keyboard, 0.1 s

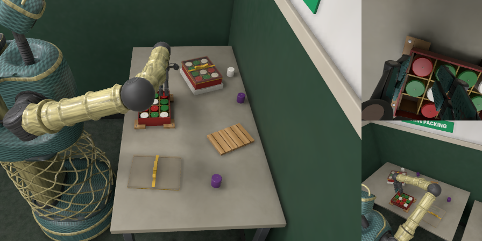R -80 1007 1240, 1 100 0, 5 -1 -100, 51. Base. Camera 1098, 1 71 71, 100 -1 0

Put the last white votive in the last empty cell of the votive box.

B 1 0 1.3
